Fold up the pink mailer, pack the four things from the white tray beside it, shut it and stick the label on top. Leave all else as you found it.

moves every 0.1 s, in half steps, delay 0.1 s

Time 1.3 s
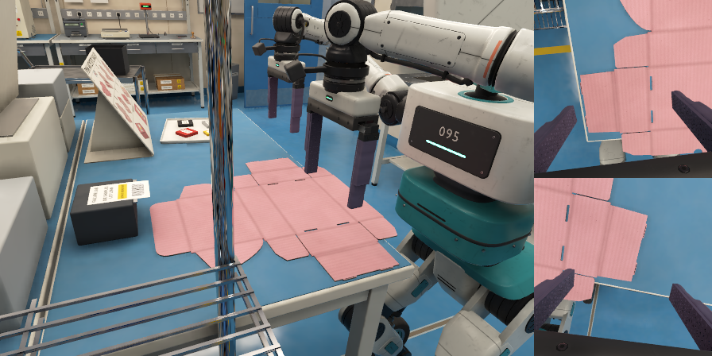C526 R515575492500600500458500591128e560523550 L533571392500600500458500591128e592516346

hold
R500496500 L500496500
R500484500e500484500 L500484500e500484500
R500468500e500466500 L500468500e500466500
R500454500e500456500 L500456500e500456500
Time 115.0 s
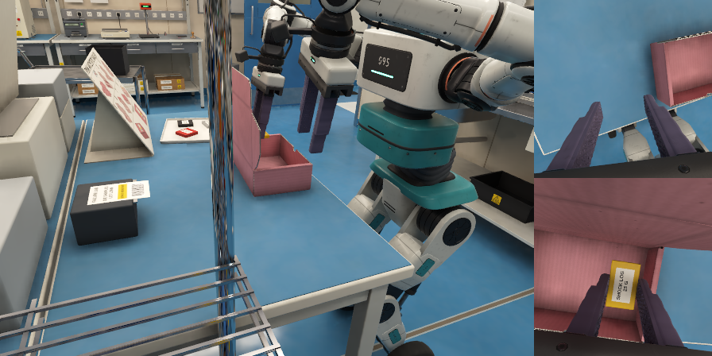C526 R497584486484599495467499594037e512508566 L525558413493597525473474593056e600509378

R483598490e488542483
R487580499
R493546501
hold
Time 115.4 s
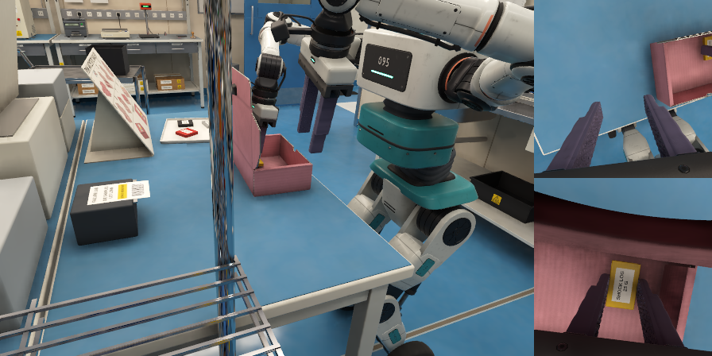C526 R494603484484599495468500595037e510517560 L525558413493597525473474593056e600510378

R499504502
hold
R500500500
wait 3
R500500500500500500510
R500500500500500500509
hold
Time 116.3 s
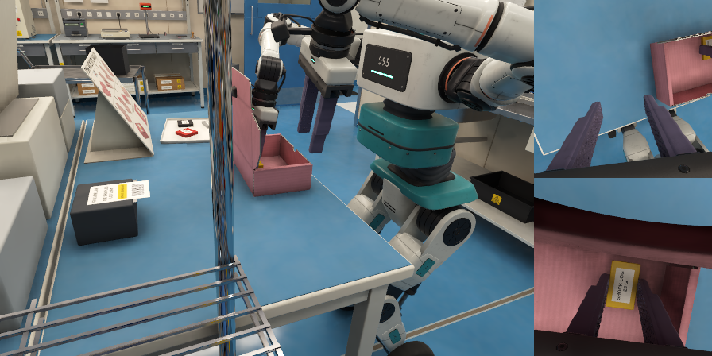C526 R494603483484599495468500595037e509518560 L525558413493597525473474593056e600510378

hold
R500498500
R504460502
R510410502
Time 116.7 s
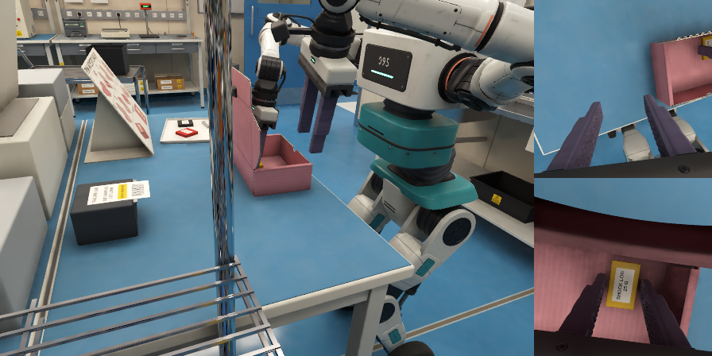C526 R494602484484599495468500595046e509518560 L525558413493597525473474593056e600510378

R515386509
R514388522
R497428558500502504500
R479476596499502506500e516488598
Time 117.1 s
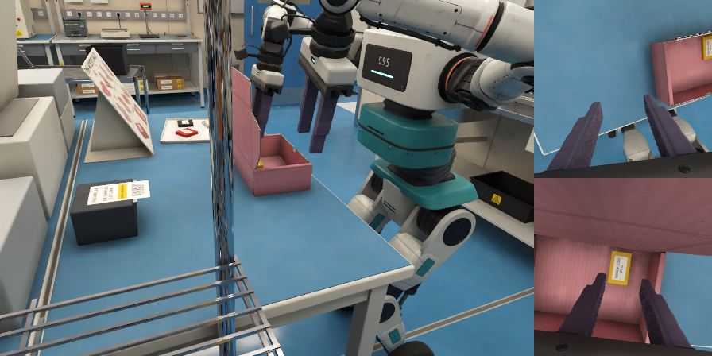C526 R496578487483598494468500595046e512508565 L525558413493597525473474593056e600510377

R470502616497502505500e521504616
R466506619498502508500e528516619
R468504620498500508500e535526614
R467504617498500508500e544528609
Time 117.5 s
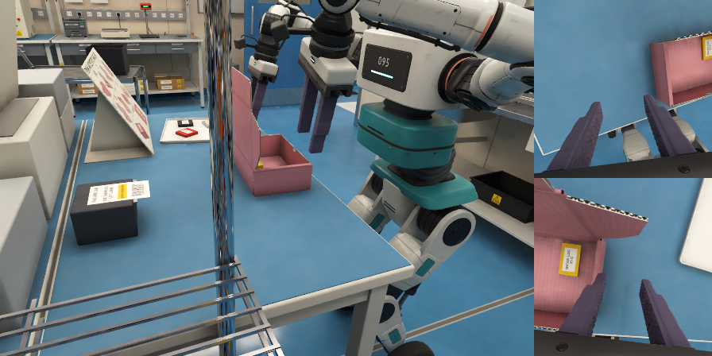C526 R490578513477597492469500595046e517508589 L525558413493596525473474593056e600510378

R463506617498502508500e551532599
R457504615498502508500e555538590
R440504604498502508500e549534569
R422504591500502509500
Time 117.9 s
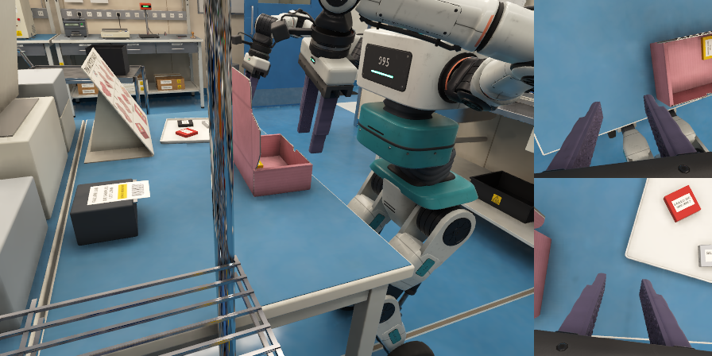C526 R481579538470595490469501595046e529516612 L525558413493597525473474593056e600510377

R407504576500502509500
R395504563498502508500
R390504559498502508500
R389504558498502508500
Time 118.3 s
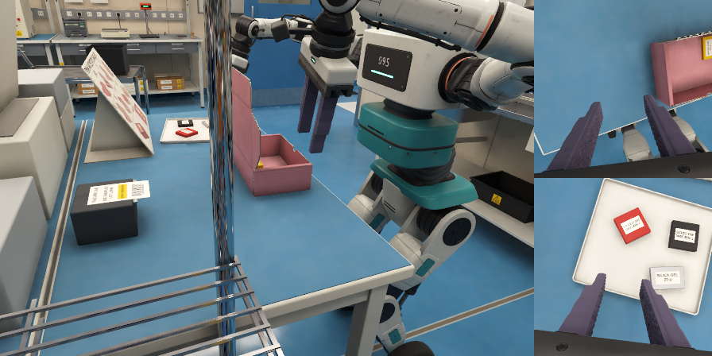C526 R460580555465593489470500595046e534521619 L525558413493597525473474593056e600510377

R388502555498502510500
R389500554499502511500
R401500546499502511500
R418502534498502508500e475496468
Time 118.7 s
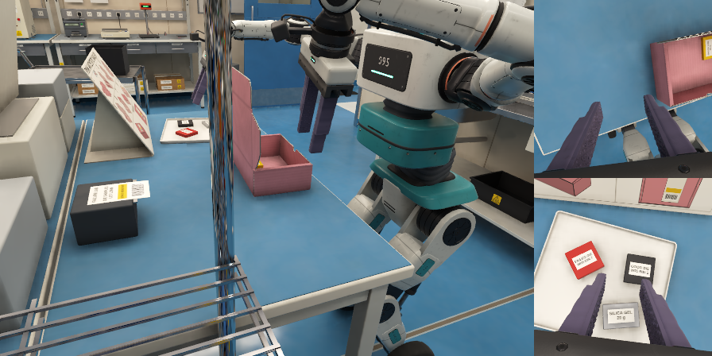C526 R436581568460591488471500596046e529522614 L525558413493597525473474593056e600510377

R449500518499502506500e483498479
R479496503e494502493
Re499496497
hold
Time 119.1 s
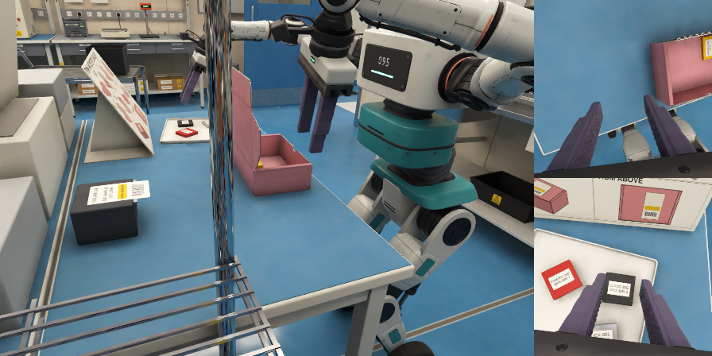C526 R427581572457589488472499596046e525522610 L525557413493597525473474593056e600509378

hold
R501532498500500500527
R500564500
R498576499
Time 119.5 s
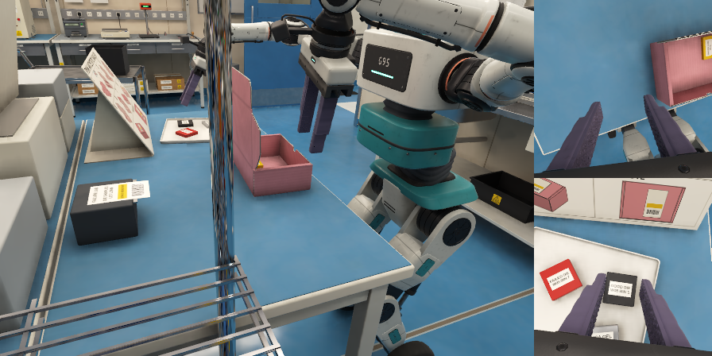C526 R427585572457589488472499596046e525523610 L525558413493597525473474593056e600510378

R499572497
R501560498
R500544500
R500524500
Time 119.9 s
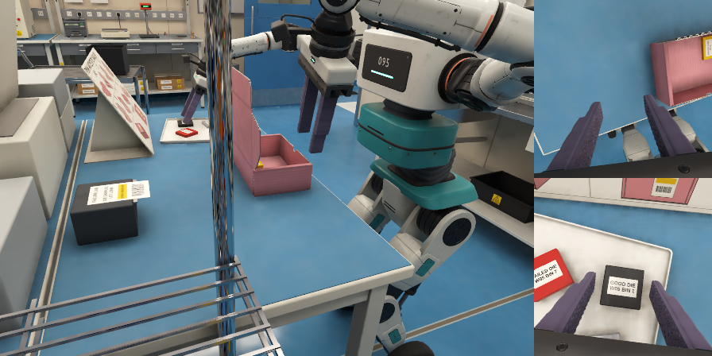C526 R427600572457589488472499596073e524528610 L525558413493597525473474593056e600510378

hold
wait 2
R500500500500500500476
hold
hold
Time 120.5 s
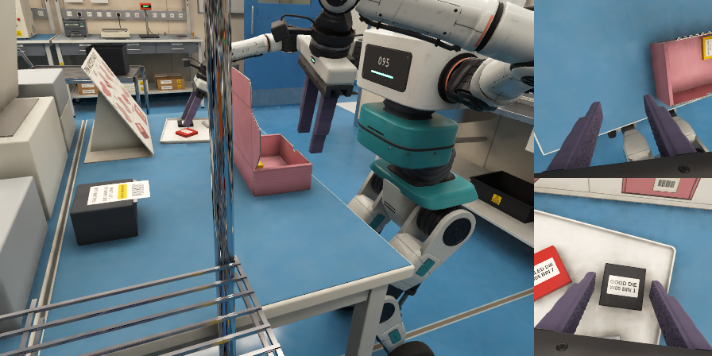C526 R427602572456589488472499596073e524529610 L525558413493597525473474593056e600510378

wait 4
R500500500500500500493
hold
hold
R509450495
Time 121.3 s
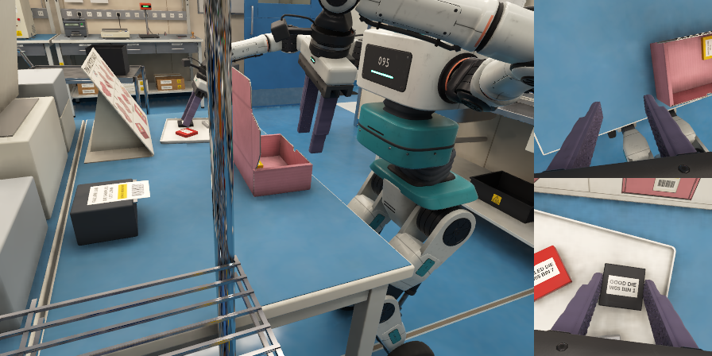C526 R427602572456589488472499596054e524529610 L525558413493597525473474593056e600510378

R523406489
R557418474
R588456458
R604480452498498499500
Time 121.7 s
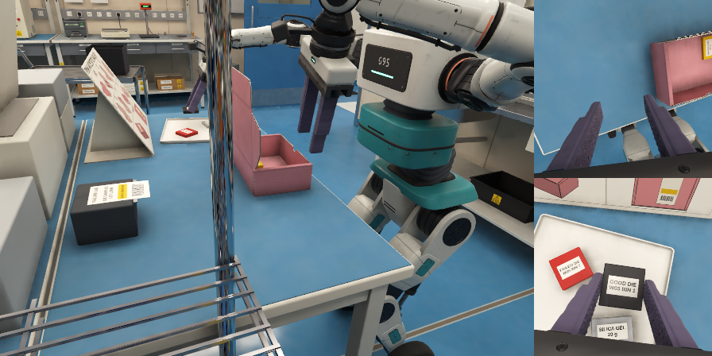C526 R436587567456589488472499596054e528525614 L525558413493597525473474593056e600510378

R611488448e538496536
R610492444
R608494440
R602494433499498497500
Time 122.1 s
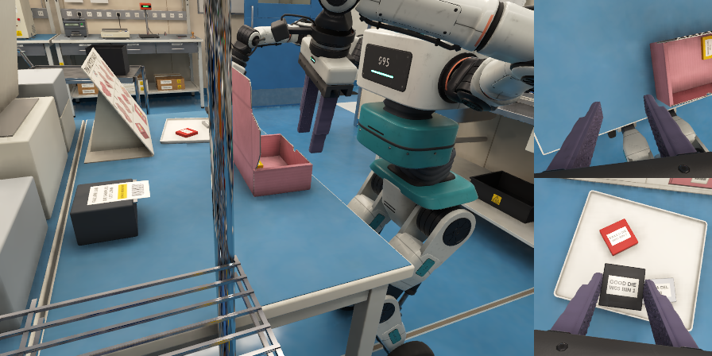C526 R459584555456589487471499596054e537524622 L525558413493597525473474593056e600510378

R597492426
R590492416501498498500e473474472
R583492409e460462454
R575492402499498497500
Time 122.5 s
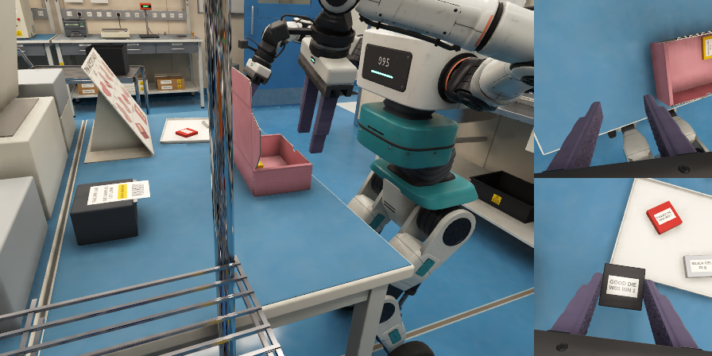C526 R480582538456589487471499596054e535522620 L525558413493597525473474593056e600510378

R566492398499498497500
R553492392
R545492386e446458389
R535492384498496499500e459460381
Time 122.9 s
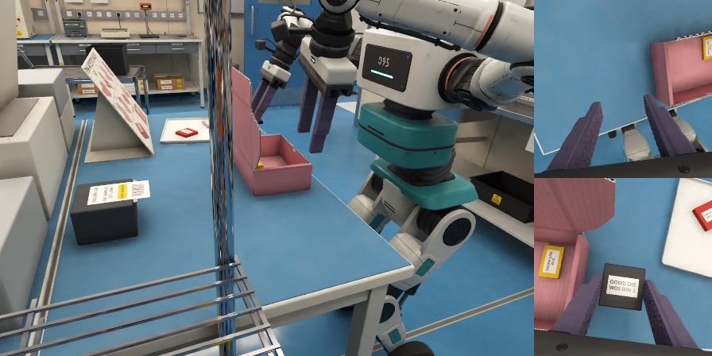C526 R493580515457589487470499595054e522513602 L525558413493597525473474593056e600510378

R527490382
R521490380
R519494381
R514508385
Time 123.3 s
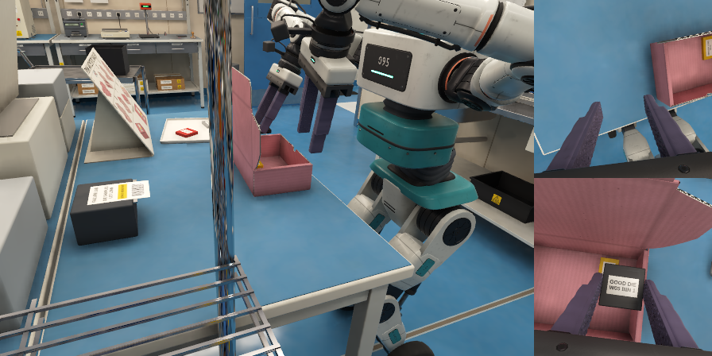C526 R499578488457589487469499595054e514506574 L525558413493597525473474593056e600509378

R510530394
R501568428
R491598463
R485600484497496501500e490546480
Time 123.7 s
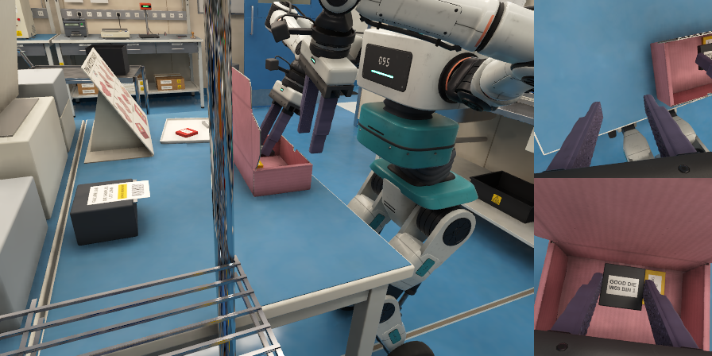C526 R500589469457589487469499595054e513510551 L525558413493597525473474593056e600509378

R486582496
R493546501500500500500
hold
R499504502
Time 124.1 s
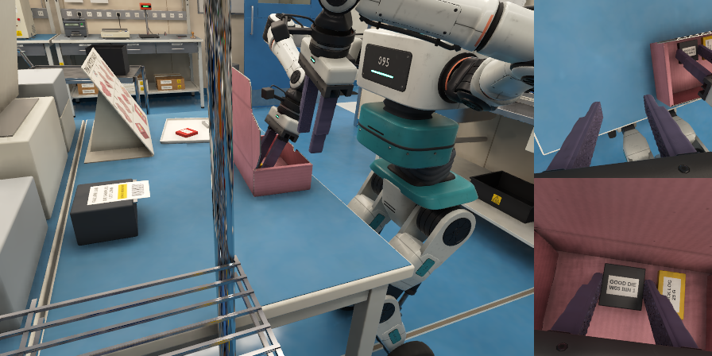C526 R498602468457589486468500595054e511518547 L525557413493597525473474593056e600510378

hold
R500500500
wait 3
R499500502500500500510
R499500502500500500509
hold
hold
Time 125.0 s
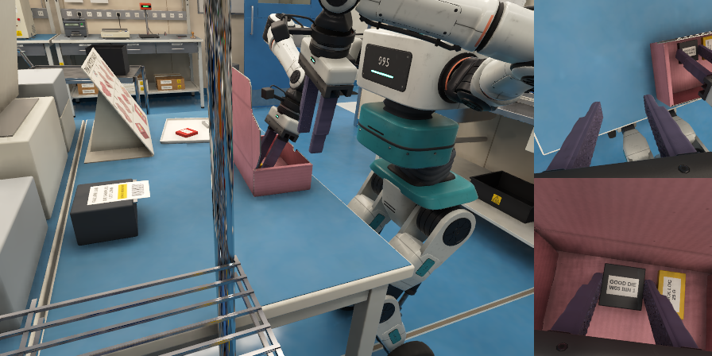C526 R498602468457589486468500595054e511518547 L525558413493597525473474593056e600510378

hold
hold
R500498500
R504460502
R511410505
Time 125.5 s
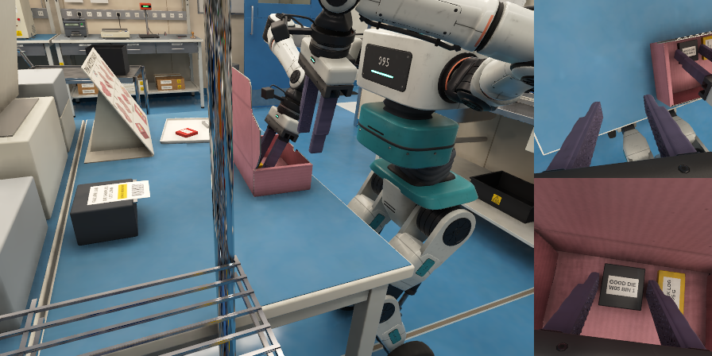C526 R498601468457589486468500595063e511518547 L525558413493597525473474593056e600510378

R511386519500502500500
R508386535501506498500
R499400559500512496500
R490418586499520493500
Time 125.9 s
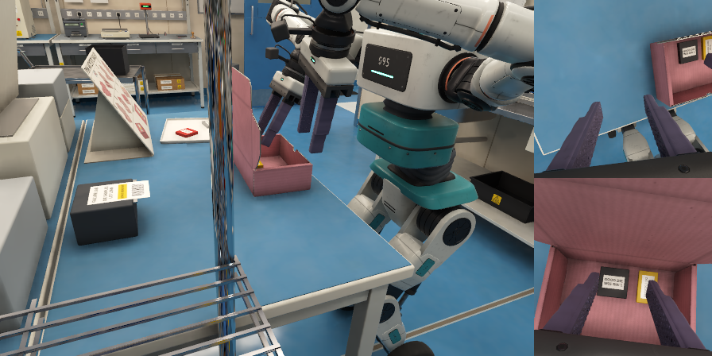C526 R500577473457589487471500596063e513506554 L525558413493597525473474593056e600510378

R485432601500524491500
R482440609502524492500
R474448612502526492500e521486592
R465456612500528491500e524494591
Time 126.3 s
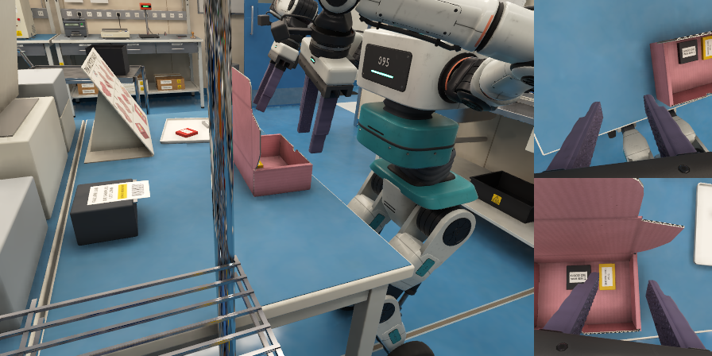C526 R497562496461592493488502599063e516500573 L525558413493596525473474593056e600510378

R451472609500526491500e521510583
R435486604500526491500e518520570
R425496599502526492500e513524557
R418500594501526494500e511522543
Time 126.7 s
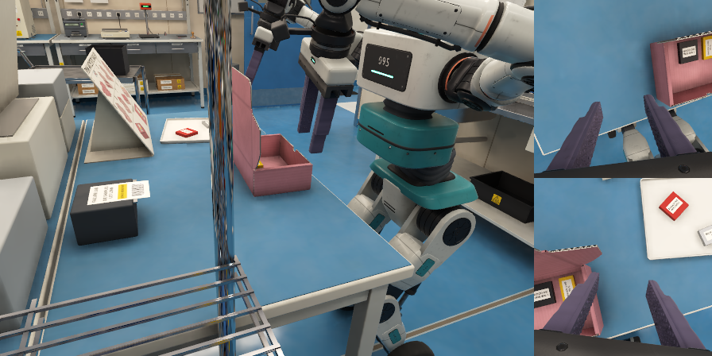C526 R485556519466594499508504600063e521502592 L525558413493597525473474593056e600510377

R409502581501526494500
R398502567501526494500
R390502550501526494500
R386502539501524494500
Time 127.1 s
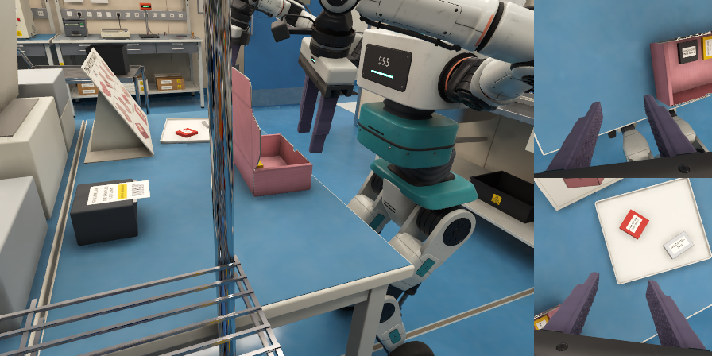C526 R464556537472596504527503596063e522506597 L525558413493597525473474593056e600510378

R389510534501524494500
R393522529500526496500
R415552522500526496500
R440588514500528496500
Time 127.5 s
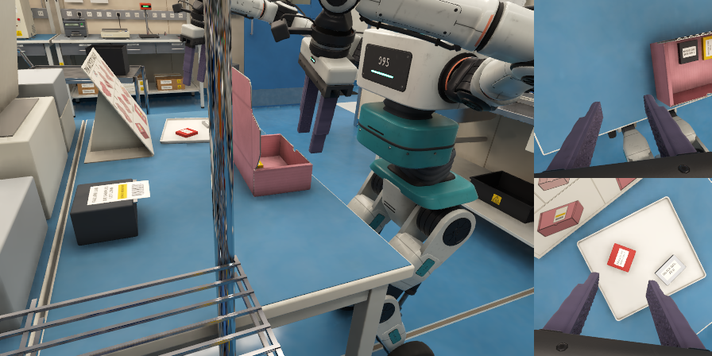C526 R441560544480598508545502589063e515509583 L525558413493597525473474593056e600510378

R463600509500526496500
R479592503499520497500
R489562499500512500500
R495526497
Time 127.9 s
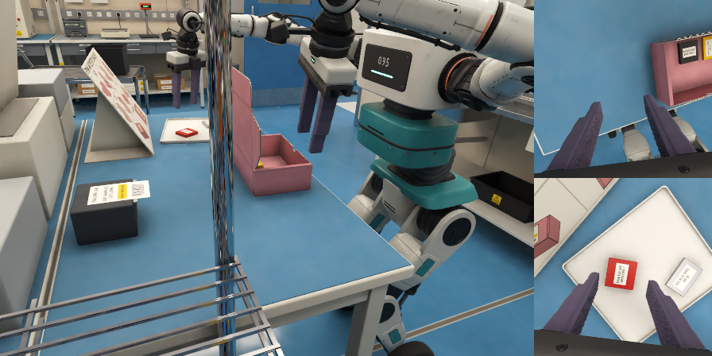C526 R434580546487599511560500580063e510519574 L524558413493597525473474593056e600510378

hold
hold
R500506500500500500515
R500532500
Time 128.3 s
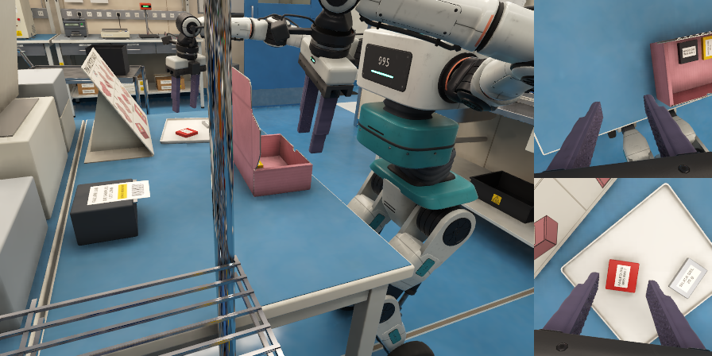C526 R434582546486598511561500579063e510520573 L525558413493597525473474593056e600510378

R500560500
R500574500
R500572500
R500560500
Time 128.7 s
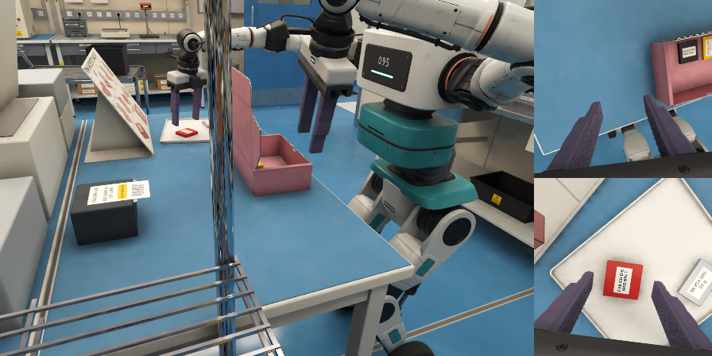C526 R434595546486598511561500579078e509525575 L525558413493597525473474593056e600510377

R500544500
R500524500
R500508500
hold
